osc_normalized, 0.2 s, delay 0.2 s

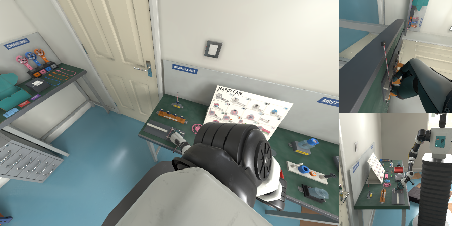R 245 -379 819, 36 -77 -52, 92 37 8, 1, tips 15 35 124, 16 59 125, 7 43 75, -10 40 66, -21 39 60. Base. Head -48 52. Camera 38 -60 1540, 41 -46 -79, -74 -67 0

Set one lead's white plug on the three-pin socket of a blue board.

[-0.001, -0.002, 0.001, 0.000, 0.000, 0.000, 0.97, 0.000, 0.000, 0.000, 0.000, 0.000, 0.000, 0.000, 0.000, 0.000, 0.000, 0.000, 0.000, 0.000, 0.000, 0.000, 0.000, 0.000, 0.000, 0.000, 0.000]
